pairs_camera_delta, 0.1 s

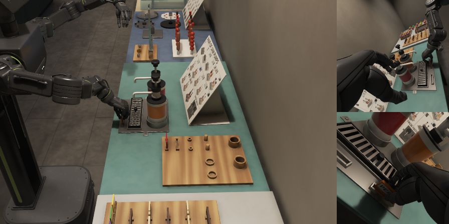R -213 20 1539, 2 83 56, 100 -6 5, 7, tips 11 29 105, 20 49 105, 1 48 105, -9 36 47, -18 35 43. L -231 -436 1675, 1 98 22, -52 -18 83, 54, tips 13 -6 105, 20 -73 105, 6 -73 105, -8 -34 55, -18 -33 50. Base. Camera 957, -1 -81 -58

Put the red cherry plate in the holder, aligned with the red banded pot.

R: position x=+0 y=+0 z=+0 grip=+17 thumb thumb_x=+1 thumb_y=-8 thumb_z=-1 index index_x=+0 index_y=+8 index_z=+0 middle middle_x=+1 middle_y=+9 middle_z=+0 ring ring_x=+0 ring_y=-1 ring_z=+4 little little_x=+0 little_y=-1 little_z=+3 | L: position x=+0 y=+0 z=+0 rotation rx=+0.0 ry=+0.0 rz=+0.1 grip=+1 thumb thumb_x=+0 thumb_y=+0 thumb_z=+0 index index_x=+0 index_y=+0 index_z=+0 middle middle_x=+0 middle_y=+0 middle_z=+0 ring ring_x=+0 ring_y=+0 ring_z=+0 little little_x=+0 little_y=+0 little_z=+0 | base forward=+0 left=+0 turn_left=+0.0
